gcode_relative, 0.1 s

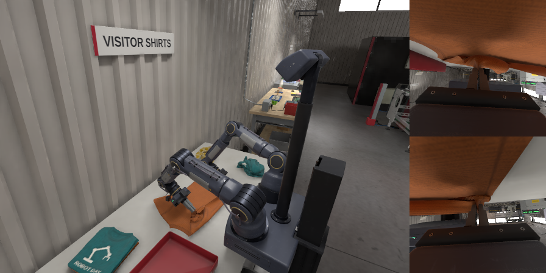R 350 -237 40, -85 -6 -52, 7 -100 0, 4. L 403 95 52, -85 -6 -52, 7 -100 0, 3. Base. Camera -172 853 889, 52 -76 -39, -82 -58 4

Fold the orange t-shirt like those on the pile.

T1 G91 G1 X1.1 Y0.3 Z-1.0 A-0.1 B0.3 C0.0 S4.0
T2 G91 G1 X1.6 Y0.4 Z-3.1 A-0.1 B0.2 C0.0 S0.1
